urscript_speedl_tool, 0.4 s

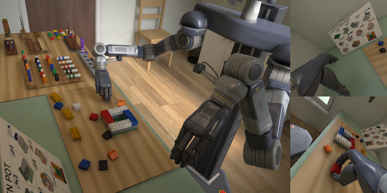R -122 686 995, 0 100 0, 37 0 -93, 27, tips 15 25 124, 24 67 126, 6 67 125, -10 40 65, -21 39 59. L 170 430 431, 0 100 0, 74 0 67, 96, tips 15 12 123, 21 -106 124, 4 -106 125, -13 -107 122, -28 -104 102. Base. Camera 718, 7 55 83, 99 -12 0

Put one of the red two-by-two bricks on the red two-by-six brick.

speedl(in_tool([-0.043, 0.158, -0.111, -0.01, 0.00, -0.14]), a=5) # right
rq_move(227) # right
set_thumb([0.006, 0.041, -0.019]) # right
set_index([-0.002, -0.022, -0.009]) # right
set_middle([0.000, -0.022, -0.010]) # right
set_ring([0.000, 0.000, -0.007]) # right
set_little([0.001, 0.000, -0.005]) # right
speedl(in_tool([0.000, 0.000, 0.000, 0.00, 0.00, 0.00]), a=5) # left
rq_move(0) # left
set_thumb([0.000, 0.000, 0.000]) # left
set_index([0.000, 0.000, 0.000]) # left
set_middle([0.000, 0.000, 0.000]) # left
set_ring([0.000, 0.000, 0.000]) # left
set_little([0.000, 0.000, 0.000]) # left
set_base([0.000, 0.000, 0.000])
